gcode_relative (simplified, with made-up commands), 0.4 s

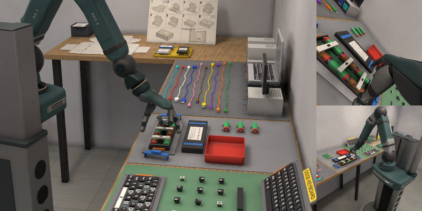R 103 -466 59, -11 -4 -99, 22 -98 1, 71, tips 15 -12 123, 15 105 123, 6 44 76. Base. Camera -1256 -999 681, 87 35 -35, 37 -93 0

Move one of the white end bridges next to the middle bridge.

G91 G1 X0.0 Y0.0 Z-8.1 A0.0 B0.0 C0.0 S46.6
M100 (thumb) 0.5 16.7 1.2
M100 (index) 0.1 -17.2 2.0
M100 (middle) 0.1 0.3 -1.3
